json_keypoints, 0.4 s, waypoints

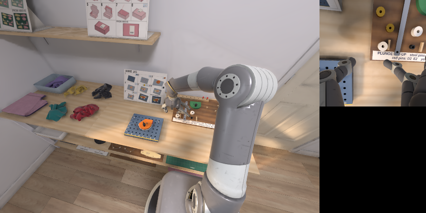R 593 189 107, 16 -8 -98, 1 -100 8, 70, tips 0 -56 176, 30 124 157, 0 38 178, -30 123 159. Base. Camera 18 174 758, 67 15 -72, 21 -98 0
{"arm": {"points": [573.9, 197.8, 225.6, 592.2, 233.8, 103.9, 593.4, 143.8, 110.9], "thumb": [0.0, -55.8, 175.8], "index": [30.3, 124.2, 157.1], "middle": [0.0, 37.8, 178.0], "ring": [-30.3, 122.7, 158.9]}, "base": [0.0, 0.0, 0.000]}

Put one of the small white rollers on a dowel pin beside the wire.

{"arm": {"points": [609.9, 142.9, 228.2, 622.8, 170.7, 107.3, 623.9, 103.0, 110.9], "thumb": [0.0, -37.9, 175.8], "index": [30.3, 124.3, 157.1], "middle": [0.0, 32.2, 178.0], "ring": [-30.3, 125.3, 156.6]}}
